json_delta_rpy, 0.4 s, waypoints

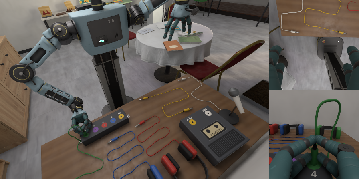R 447 -341 86, 100 -1 4, -1 -100 3, 0, tips 19 -2 130, 19 7 131, -19 12 130, -19 -12 130. L 405 283 399, 0 0 -100, 0 -100 0, 112, tips 19 66 131, 19 -66 131, -19 -66 131, -19 66 131. Base. Camera 883 -234 661, -65 32 -69, 51 86 -9

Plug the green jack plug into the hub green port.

{"right": {"position": {"x": -1.1, "y": 0.5, "z": -10.6}, "rotation": {"roll": 0.3, "pitch": 0.9, "yaw": 0.0}, "thumb": {"thumb_x": -0.2, "thumb_y": 26.9, "thumb_z": -20.3}, "index": {"index_x": 0.0, "index_y": -40.9, "index_z": -34.4}, "middle": {"middle_x": 0.0, "middle_y": -40.1, "middle_z": -30.6}, "ring": {"ring_x": 0.0, "ring_y": 39.6, "ring_z": -30.5}}, "left": {"position": {"x": -0.1, "y": 0.0, "z": 0.0}, "rotation": {"roll": 0.1, "pitch": 0.1, "yaw": 0.0}}, "base": {"forward": 0.0, "left": 0.1, "turn_left": 0.0}}
